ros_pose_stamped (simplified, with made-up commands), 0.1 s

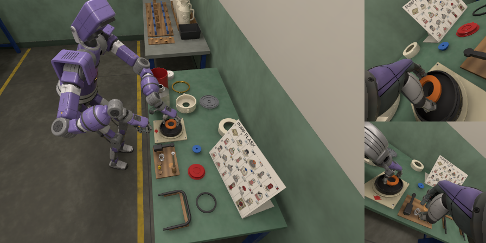R 450 -372 232, 1 0 -100, 98 17 1, 18, tips 15 31 124, 24 63 126, 6 63 125, -10 41 66. L 564 -160 74, 0 1 -100, -100 0 0, 72, tips 16 -2 124, 24 -89 125, 6 -89 125, -10 -44 55. Base. Camera 746 -1066 1122, -8 66 -75, 99 12 0
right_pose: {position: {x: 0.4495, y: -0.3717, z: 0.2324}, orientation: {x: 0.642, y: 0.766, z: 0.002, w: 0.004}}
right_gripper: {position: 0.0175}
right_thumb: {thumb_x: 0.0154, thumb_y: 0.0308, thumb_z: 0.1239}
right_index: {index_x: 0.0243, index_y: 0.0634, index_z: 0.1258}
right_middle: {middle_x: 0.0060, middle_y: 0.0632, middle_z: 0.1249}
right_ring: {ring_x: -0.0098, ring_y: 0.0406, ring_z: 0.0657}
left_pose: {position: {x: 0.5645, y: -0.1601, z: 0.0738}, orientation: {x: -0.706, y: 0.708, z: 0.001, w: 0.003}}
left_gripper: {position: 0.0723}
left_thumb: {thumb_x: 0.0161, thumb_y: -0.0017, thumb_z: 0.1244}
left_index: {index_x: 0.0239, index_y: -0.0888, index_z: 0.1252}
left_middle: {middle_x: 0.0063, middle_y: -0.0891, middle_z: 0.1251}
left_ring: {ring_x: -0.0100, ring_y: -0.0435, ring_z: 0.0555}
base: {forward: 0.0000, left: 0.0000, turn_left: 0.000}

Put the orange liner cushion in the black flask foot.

right_pose: {position: {x: 0.4493, y: -0.3712, z: 0.2320}, orientation: {x: 0.642, y: 0.766, z: 0.002, w: 0.003}}
right_ring: {ring_x: -0.0098, ring_y: 0.0406, ring_z: 0.0658}
left_pose: {position: {x: 0.5636, y: -0.1620, z: 0.0588}, orientation: {x: -0.706, y: 0.708, z: -0.002, w: 0.002}}
left_gripper: {position: 0.0573}
left_thumb: {thumb_x: 0.0170, thumb_y: -0.0176, thumb_z: 0.1244}
left_index: {index_x: 0.0230, index_y: -0.0801, index_z: 0.1251}
left_middle: {middle_x: 0.0064, middle_y: -0.0834, middle_z: 0.1244}
left_ring: {ring_x: -0.0100, ring_y: -0.0436, ring_z: 0.0555}
base: {forward: 0.0001, left: 0.0001, turn_left: 0.000}
